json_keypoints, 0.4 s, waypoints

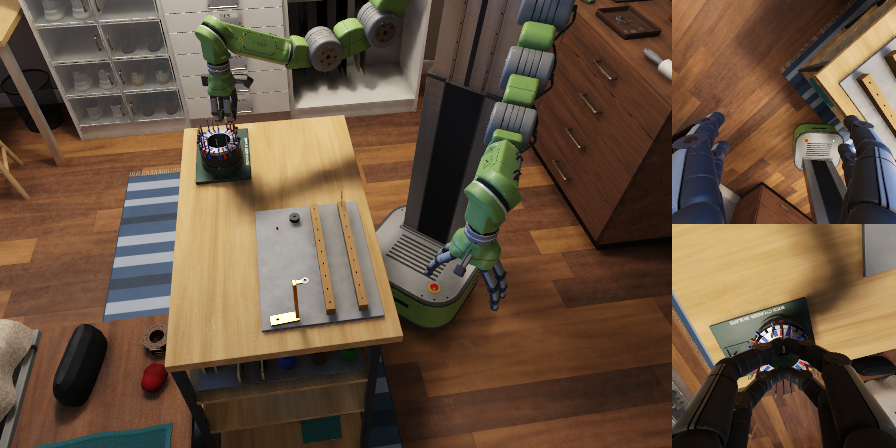R 495 -486 1008, 4 1 -100, 87 50 4, 0, tips 19 -6 145, 18 5 146, -18 5 146, -18 -4 145. L 654 346 1038, 0 0 -100, 0 -100 0, 126, tips 18 74 147, 18 -74 147, -18 -74 147, -18 74 147. Base. Camera 1329 492 1908, -55 -39 -74, -58 82 0
{"right": {"points": [490.0, -487.6, 1127.5, 486.2, -491.4, 1007.2, 503.6, -481.5, 1008.0], "thumb": [18.5, -5.9, 145.1], "index": [18.4, 5.4, 145.8], "middle": [-18.4, 4.9, 145.6], "ring": [-18.4, -4.4, 145.4]}, "left": {"points": [654.4, 346.1, 1158.3, 654.3, 273.1, 1038.3, 654.3, 419.2, 1038.3], "thumb": [18.4, 74.0, 146.6], "index": [18.4, -74.1, 146.5], "middle": [-18.4, -74.1, 146.5], "ring": [-18.4, 74.1, 146.5]}, "base": [0.0, 0.0, 0.000]}

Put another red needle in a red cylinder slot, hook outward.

{"right": {"points": [490.0, -488.6, 1124.4, 486.1, -492.6, 1004.1, 503.9, -482.5, 1004.9], "thumb": [18.5, 17.9, 130.1], "index": [18.4, -30.1, 120.4], "middle": [-18.4, -30.2, 120.4], "ring": [-18.4, 29.7, 120.2]}, "left": {"points": [654.1, 346.1, 1158.3, 654.2, 273.2, 1038.3, 654.2, 419.3, 1038.4]}, "base": [-0.1, 0.0, 0.000]}
